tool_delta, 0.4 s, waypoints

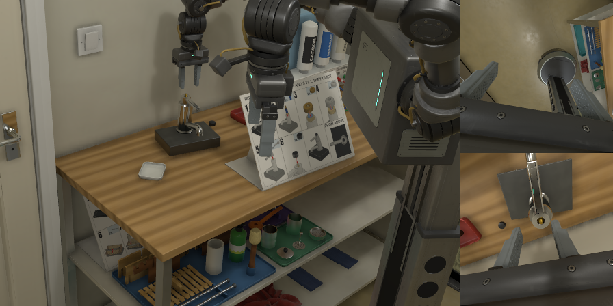R -71 855 1942, 0 100 0, -85 0 -53, 44. L 91 519 988, 0 100 0, -12 0 99, 110. Base. Camera 1890, 4 50 87, 100 -8 0

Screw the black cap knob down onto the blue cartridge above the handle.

R493421512500501451500 L500501499 B500500500
